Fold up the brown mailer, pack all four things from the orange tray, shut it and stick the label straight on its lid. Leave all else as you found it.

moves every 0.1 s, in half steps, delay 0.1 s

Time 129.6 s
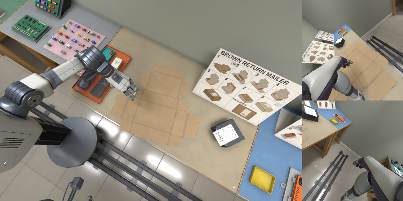C572 R462658196500600500587500451096t515488623i521606624m504606625r487607622l472604602e380627153 L471671314500600500413500549096t515512623i521394624m504394625r487393622l472396602e413682369

hold
R500496500 L500498500
R500488500e500488500 L500488500e500488500
R500478500e500476500 L500476500e500476500
R500466500e500464500 L500466500e498466499
R500458500e500458500 L500458500e500458500
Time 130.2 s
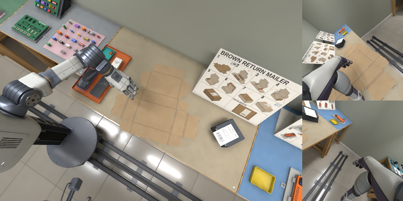C572 R463655196500600500587500451096t515488623i521606624m504606625r487607622l472604602e380624153 L471667314500600500413500549096t515512623i521394624m504394625r487393622l472396602e413679369

R500448500e499452502 L500448500e502450501
R500446500e499452502 L500446500e504446502
R500452500e500456500 L500452500e502454501
R500454500e500456500 L500454500e500456500
R500456500e500454500 L500456500e500456500
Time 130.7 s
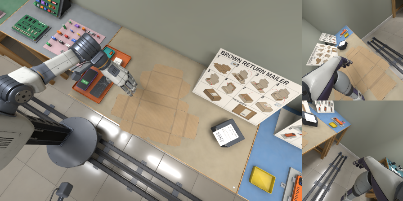C572 R463641196500600500587500451096t515488623i521606624m504606625r487607622l472604602e380612153 L471654314500600500413500549096t515512623i521394624m504394625r487393622l472396602e414667369

R500456500e500456500 L500456500e500456500
R500456500e500456500 L500456500e500456500
R500458500e500458500 L500458500e498458499
R500456500e500454500 L500456500e500456500
R500456500e500456500 L500456500e500456500
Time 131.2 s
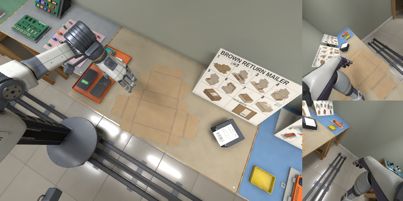C572 R463629196500600500587500451096t515488623i521606624m504606625r487607622l472604602e380600153 L471642314500600500413500549096t515512623i521394624m504394625r487393622l472396602e414655369

R500458500e500458500 L500458500e500458500
R500460500e500460500 L500460500e500460500
R500462500e500460500 L500462500e500462500
R500462500e500460500 L500462500e500462500
R500460500e500460500 L500460500e500460500
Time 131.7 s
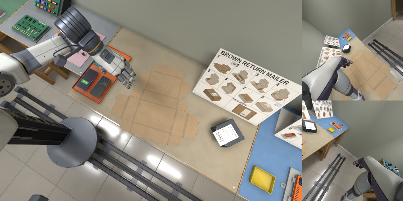C572 R463619196500600500587500451096t515488623i521606624m504606625r487607622l472604602e380589153 L471631314500600500413500549096t515512623i521394624m504394625r487393622l472396602e414644369

R500460500e500460500 L500460500e500460500
R500464500e501462498 L500464500e498464499
R500470500e500464496 L500470500e495470497
R500482500e499478497 L500482500e495482497
hold
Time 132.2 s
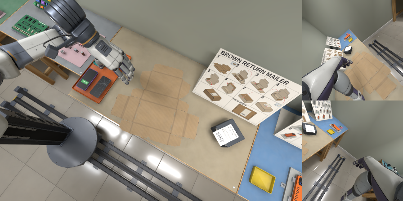C572 R462609196500600500587500451096t515488623i521606624m504606625r487607622l472604602e380579153 L471622314500600499413500549096t515512623i521394624m504394625r487393622l472396602e413634369

hold
hold
hold
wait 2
B502500504
B505500510
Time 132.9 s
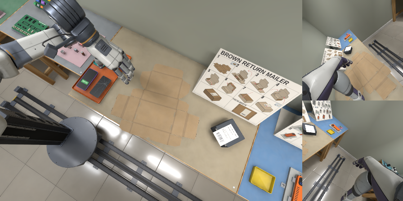C572 R462609196500600500587500451096t515488623i521606624m504606625r487607622l472604602e380578153 L471622314500600500413500549096t515512623i521394624m504394625r487393622l472396602e413633369

B509500517
B513500524
B516499530
B520499535
B523499541
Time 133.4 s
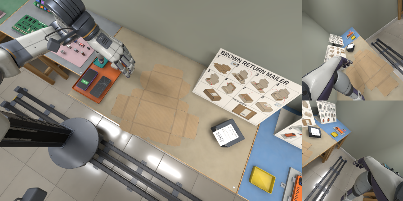C572 R471609203500600500590500457096t515488623i521606624m504606625r487607622l472604602e392578154 L471622321500600499410500543096t515512623i521394624m504394625r487393622l472396602e410633371

B527497547
B531496553
B536494557
B540492563
B544489568
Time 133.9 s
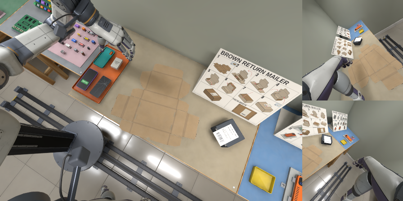C572 R492609221500600500597500474096t515488623i521606624m504606625r487607622l472604602e423578159 L471622338500600499403501526096t515512623i521394624m504394625r487393622l472396602e402633376

B546486571
B550482575
B552478578
B553474580
B554470583
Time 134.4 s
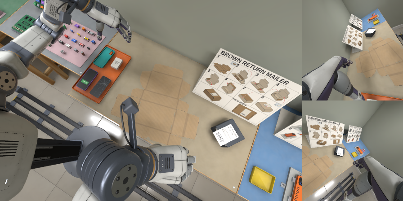C572 R518609248500600500600500500096t515488623i521606624m504606625r487607622l472604602e467578170 L467622355501600499400501500096t515512623i521394624m504394625r487393622l472396602e390633373

B554465584
B553461586
B551457587
B549452588
B547449588
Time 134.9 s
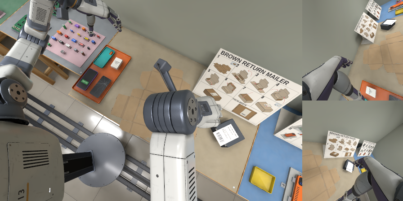C572 R537609277500600500595500531096t515488623i521606624m504606625r487607622l472604602e514578187 L456622363501600500405500469096t515512623i521394624m504394625r487393622l472396602e377633357

B543447588
B538446587
B533446584
B528447582
B524447580
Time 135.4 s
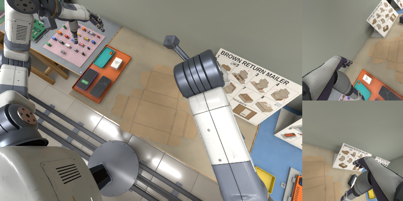C572 R544609300500600500580500560096t515488623i521606624m504606625r487607622l472604602e550578207 L440622356501600500420500441096t515512623i521394624m504394625r487393622l472396602e367633326

B519450576
B515451573
B511455569
B508458566
B506462561
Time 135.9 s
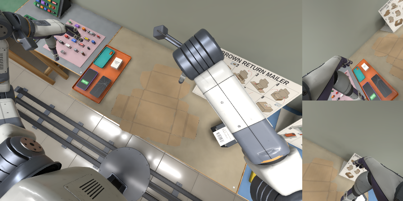C572 R538609314500600500561500579096t515488623i521606624m504606625r487607622l472604602e569578227 L423622339501600500439500421096t515512623i521394624m504394625r487393622l472396602e360633290

B504466557
B501471550
B500475545
B500478539
B499482534
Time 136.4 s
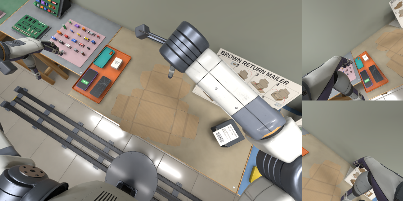C572 R527609320500600500544500590096t515488623i521606624m504606625r487607622l472604602e574578240 L408622321501600500456500410096t515512623i521394624m504394625r487393622l472396602e357633260

B498485527
B498489521
B499492514
B500496508
hold
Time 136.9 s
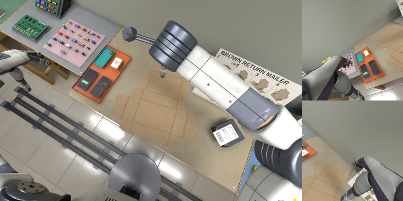C572 R519609321500600500535500594096t515488623i521606624m504606625r487607622l472604602e575578246 L402622311501600500465501406096t515512623i521394624m504394625r487393622l472396602e357633246

hold
hold
hold
hold
hold
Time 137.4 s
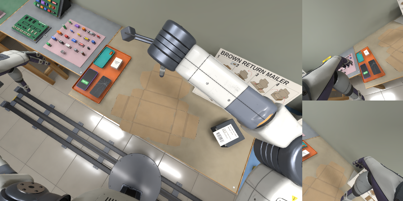C572 R519609321500600500534500594096t515488623i521606624m504606625r487607622l472604602e575578247 L401622311500600500465500406096t515512623i521394624m504394625r487393622l472396602e357633245

hold
hold
R500500500
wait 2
R498502499
R494508499498498504500
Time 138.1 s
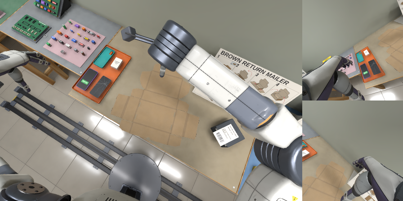C572 R519609321500600500534500594096t515488623i521606624m504606625r487607622l472604602e575578247 L401622311500600500465500406096t515512623i521394624m504394625r487393622l472396602e357633245

R486514497496494509500
R478522496495490515500e509516500
R470528492492488521500e513516497
R461536488489486526500e515522496
R454538484489482532500e517528497
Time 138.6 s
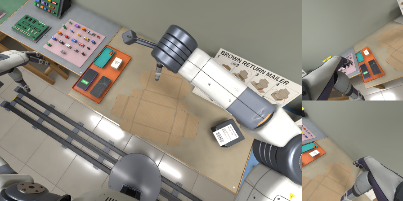C572 R513614319488599495527509596096t515488623i521606624m504606625r487607622l472604602e576581247 L401622311500600500465500406096t515512623i521394624m504394625r487393622l472396602e357633245

R448538479488482539500e519536498
R442534473487482545500e522542495
R434532467486482551500e523546494
R430524461485482557500e524552492
R428514456484484564500e525560490
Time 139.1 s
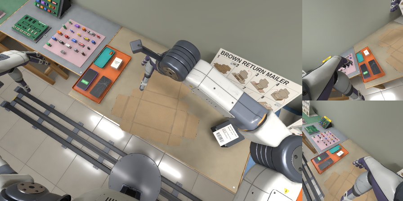C572 R496623312453586479503526597096t515488623i521606624m504606625r487607622l472604602e581590246 L401622311500600500465500406096t515512623i521394624m504394625r487393622l472396602e357633245

R434502454484488568500e524562487
R437488451483492574500e530566479
R448476452483496576500e530570475
R461464456481502580500e528576471
R480456468478510581500e528576465
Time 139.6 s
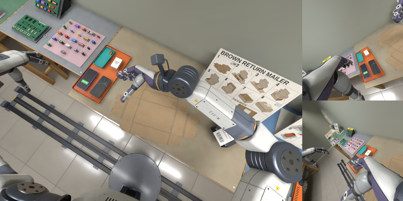C572 R478619299415538464476532592096t515488623i521606624m504606625r487607622l472604602e588606242 L401622311500600500465500406096t515512623i521394624m504394625r487393622l472396602e357633245

R499454479473518582500e527578460
R521456495467526580500e524576456
R543464512459536578500e522576451
R565476535450544574500e519570449
R587496554437548574500e516564450
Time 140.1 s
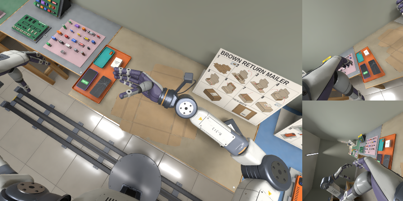C572 R482605299408463488473538588096t515488623i521606624m504606625r487607622l472604602e594625231 L401622311501600500465500406096t515512623i521394624m504394625r487393622l472396602e357633245

R604520569426550573500e511556454
R615548579417550573500
R618570581413548573500
R616586573412544575500e498528477
R609598563411542577500e495524484
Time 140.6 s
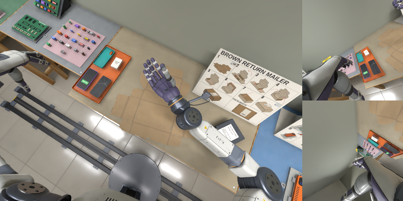C572 R513614320458434562469575559096t515488623i521606624m504606625r487607622l472604602e597638220 L401622311500600500465500406096t515512623i521394624m504394625r487393622l472396602e357633245

R598606546413540577500e494520490
R584612528415542576500
R572616509417542577500
R554612491422540573500
R537606474423538569500
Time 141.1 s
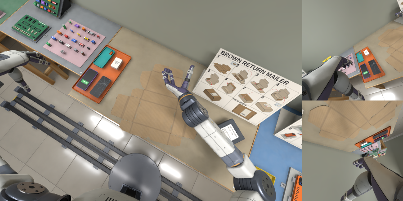C572 R539645330520494598429567519096t515488623i521606624m504606625r487607622l472604602e596644217 L401622311500600500465500406096t515512623i521394624m504394625r487393622l472396602e357633245

R522596460426538564500
R510584449429536559500
R499570444431532553500
R492558440436528549500
R486544437439526543500
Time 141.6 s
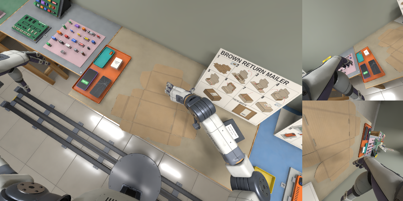C572 R543671316531566568406530514096t515488623i521606624m504606625r487607622l472604602e594647216 L401622311500600500465500406096t515512623i521394624m504394625r487393622l472396602e357633245

R484532438443524539500
R482522442447520534500
R482514446452516530500
R484506452459512524500
R485500459465510521500
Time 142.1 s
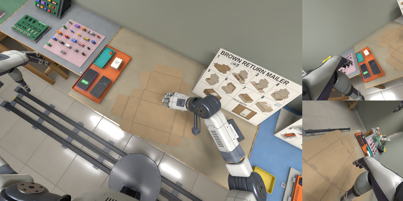C572 R538679299513596524403507523096t515488623i521606624m504606625r487607622l472604602e593649216 L401622311500600500465500406096t515512623i521394624m504394625r487393622l472396602e357633245

R486498464471508517500
R489496472476506513500
R494496481482504509500
R497498487488502505500
hold
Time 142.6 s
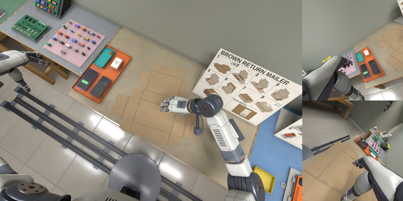C572 R534678290501600501404500528096t515488623i521606624m504606625r487607622l472604602e592650216 L401622311500600500465500406096t515512623i521394624m504394625r487393622l472396602e357633245

hold
R500500500
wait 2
Lm500501500
Li498500500m500515500r500508501l500501501
Li496500500m500547485r500538496l502520507
Li495500500m501554465r502562471l505552498
Lm502539454r503552451l507561471
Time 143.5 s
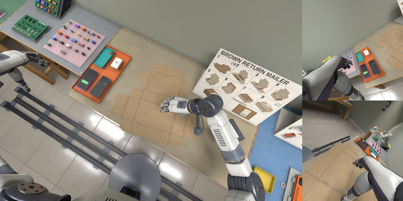C572 R534678290500600500404500528096t515488623i521606624m504606625r487607622l472604602e592650216 L401622311500600500465500406091t515512623i519394624m504417623r487409622l472402605e357633245

Li498500500m502516466r503524452l505539452
Lr501504474l502512465
Ll500499484
Ll501500497
R500510500 L516516503500508500500t500489501i500511501l500499497
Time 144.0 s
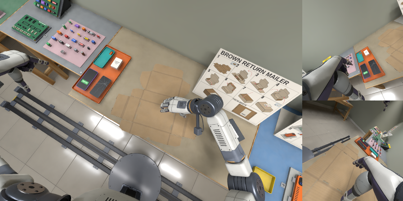C572 R534678290500600500404500528096t515488623i521606624m504606625r487607622l472604602e592650216 L401622311500600500465500406072t515512623i515395624m506457575r490460567l479462563e357633245

R498526499 L544546511501522498500i500511502
R498540499 L567568518502532496500t500488500i500513499
R500544500 L574574521502534496500t500490496i500512490
R500542500 L573574520503534495500t500488489i500513485
R500540500 L572574518503534495500t501487486i500508489
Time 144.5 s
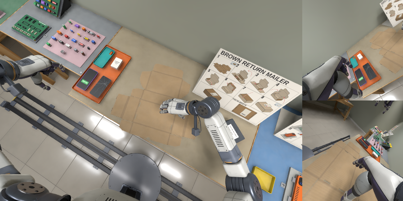C572 R534685290500600500404500528096t515488623i521606624m504606625r487607622l472604602e591652214 L413634314502600500448501415047t515497623i515413622m506457575r490460567l478461560e359637245

R498538499 L572574518504534496500t500490497i500506501m500500498r500499498l501500499
R500538500 L573574520504534496500t499500497i500501496m500500499r500500499l501500500
R500536500500502500500 L573572520503534495500t500498496i501502498
R500536500 L573572520502536496500t501488493i502510495m500500498r500500498l500500498
R500536500 L573572520504534497500t500499499i500500499m500500501r500499500l500501500
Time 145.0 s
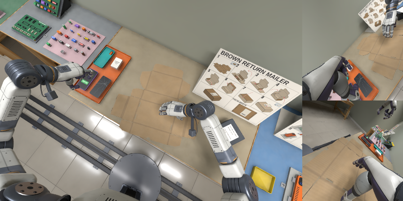C572 R534696290500600500404500528096t515488623i521606624m504606625r487607622l472604602e589656212 L433653319506600501424505435030t515485612i516423610m506457574r490460566l479461559e364643248

R500536500 L573574520504534496500t500495500i500505497m500500498r500499499l500500499e553546528
R500534500 L573574520503534495500t500506498i499494498m500500501r500500502l500500501
R500536500 L573574518503534495500t500505497m500500501
R500534500 L573572520504534497500
R501528498 L573574520504536497500
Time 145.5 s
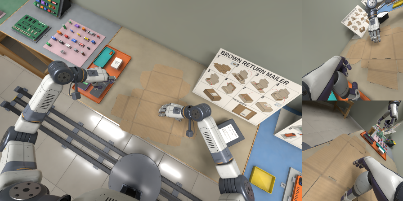C572 R534705290500600500404500529096t515488623i521606624m504606625r487607622l472604602e587658211 L452673324510600501408509462027t516482608i516424607m506457573r490460566l479461559e377654256

R500518500 L571572519502534496500
R500514500 L572574518502534496500
R500510500 L571572519504534496500
R500510500 L569572518504532496500
R500512500 L557576515504526497500
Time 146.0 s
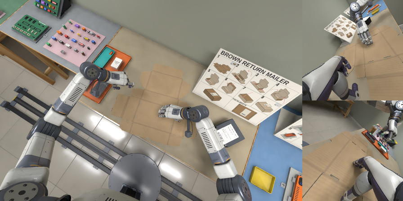C572 R534710290500600500404500529096t515488623i521606624m504606625r487607622l472604602e586660210 L472692329513599500401513494030t516484607i516422607m506457574r490460566l479461559e396661265

R501516498 L538582510501516498500
R501518498 L520568505500508500500
L505534503
hold
hold
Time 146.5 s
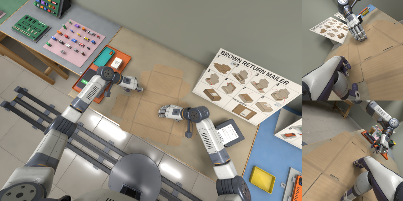C572 R534710290498600502404498529096t515488623i521606624m505606624r487607622l472604602e586660210 L481709330514599498401514508030t516484607i516422607m506457574r490460566l479461559e408664268

Rm499501502
hold
Rm498501502 L501502503
L500504504
hold
hold
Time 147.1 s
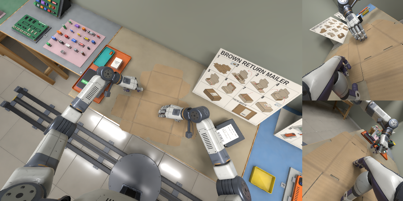C572 R534710290498600502404497528096t515488623i521606624m504606625r487607622l472604602e586661209 L481709331514599499401514508030t516484607i516422607m506457574r490460566l479461559e408664268

hold
Rm498502501 L504512502
L506522501
L507530499
Rt501501500 L506528501
L509518500
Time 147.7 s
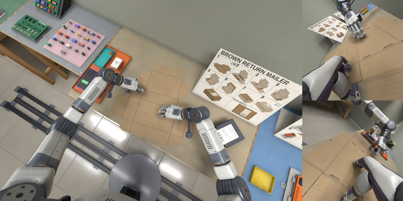C572 R534710290498600502404497528096t515488623i521606624m504606626r487607622l472604602e586661209 L482713330514599499401514507030t516484607i516422607m506457574r490460566l479461559e409665268

L512508499
Rm498502500 L514508498
R500518500496500496500 L514508498
hold
R500516500 Lt501499500
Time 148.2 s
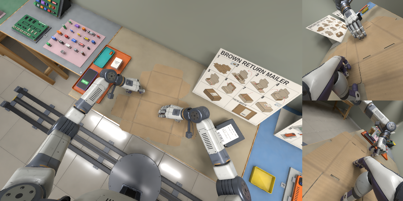C572 R534710290498600502404497528096t515488623i521606624m504606625r487607622l472604602e586661209 L483714330513599499401513507031t515486607i516422607m506457574r490460566l479461559e411665268

Rt500501500m499503501
hold
Lt501498499
hold
Rt500502500
Lt501497499
Rt500503500m499504500
Rt501504501 L507508499499500497500
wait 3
L507500499
L507490499
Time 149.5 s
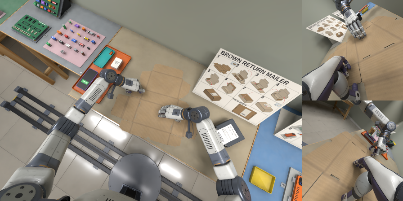C572 R534710290498600502404498528096t515491623i521606624m504606625r487607622l472604602e586660209 L483714330513599500401513508030t516485607i516422607m506457574r490460566l479461559e411665267

L510478498
L513470497
L520466496500500504500
L528466494501500512500
Rt500502501 L536466491501500516500
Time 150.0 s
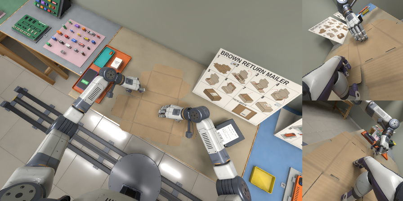C572 R534710290498600501404498528096t516491623i521606624m504606625r487607622l472604602e586660209 L484708330512599500401512508031t516485607i516422607m506457574r490460566l479461559e410664268

L543470490500500518500
L548478488499500520500t501497499
Rt500501500 L554488486499500520500
L556498485501500521500
L559508484499500520500
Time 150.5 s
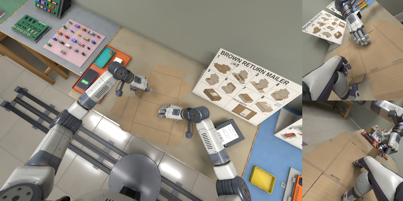C572 R534710290498600502404498528096t515491623i521606624m504606625r487607622l472604602e586660209 L492699327495600501400495508029t516484607i516422607m506457574r490460566l479461559e416660274

L556518485498500513500
Rm500504501 L552512490
L546516487t499501500
L543526490
L538536492501500494500t499502500
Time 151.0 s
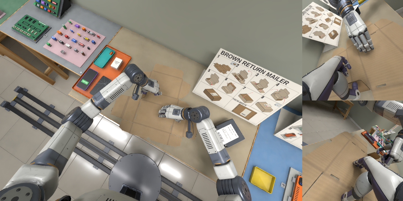C572 R534710290498600502404498528096t516492623i521606624m504607626r487607622l472604602e586660209 L506702323486599501401486508028t516482606i516422607m506457574r490460566l479461559e428660276

L529540494499500488500
Rm499503500 L520540496499500484500t500502500
L506534501498500481500
Rm498503500 L485500504498508486500
R498512499 L462462510499514493500t500501500
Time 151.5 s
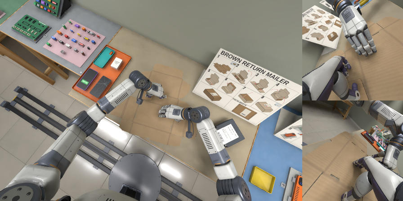C572 R534710290498600502404497529096t516492623i521606624m504607626r487607622l472604602e586660209 L513711321496600500400496508030t516484607i516422607m506457574r490460566l479461559e431663272

R498484499m498503500 L451438514499518497500
R500450500 L450438511498518499500
R501422503t499497500m500499499 L452436512500520500500
R500420500t499496500m501498500 L454440508500518500500
R498450499m501498500 L471460506500512500500
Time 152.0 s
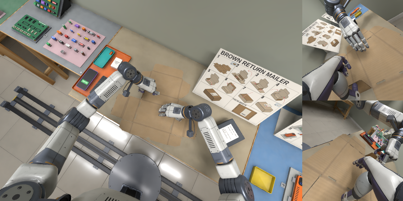C572 R534701290500600500404500528096t515491623i521606624m503609625r487607622l472604602e588658211 L502697324500600500403500523030t516485607i516422607m506457574r490460566l479461559e422659276

R500480500t500499500
hold
hold
hold
hold
